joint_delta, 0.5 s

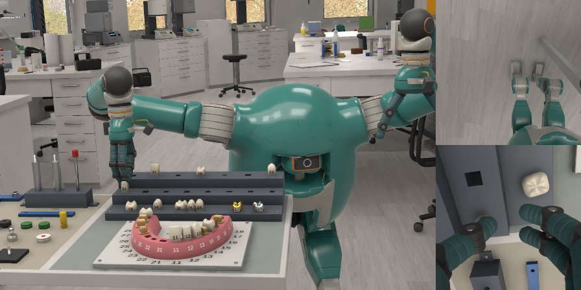R joints 136 124 -82 114 111 -108 37, 350 -468 102, -3 1 -100, 97 -25 -3, 19, tips 0 -19 146, 12 18 146, -12 17 146. L joints 140 70 -67 89 -66 115 -32, 499 199 208, 0 0 -100, 0 -100 0, 126, tips 0 75 145, 12 -74 147, -12 -74 147. Torso joints 315. Base. Camera 1867 -270 510, -97 2 -22, 3 100 -4

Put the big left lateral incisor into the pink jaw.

R420578550545517522411501t500500500i500500500m500500500 L500500500501500500500500 B500500500
